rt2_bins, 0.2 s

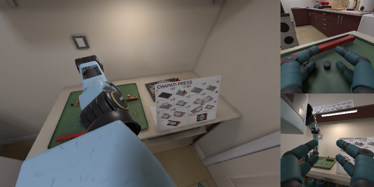R 244 -41 970, -7 86 51, 100 5 6, 36, tips 19 -26 131, 19 26 131, -19 26 131, -19 -27 131. L -101 463 853, -71 -67 -23, -69 73 0, 32, tips 19 24 131, 19 -24 131, -19 -33 129, -19 27 130. Base. Head 63 46. Camera 88 73 1412, 32 62 -72, 89 -45 0

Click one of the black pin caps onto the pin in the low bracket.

0 128 128 128 128 128 128 171 128 128 128 128 128 128 128 128 128 128 128 128 128 128 128 128 128 128 181 128 128 128 128 128 128 128 128 128 128 128 129 128 128 128 128 128
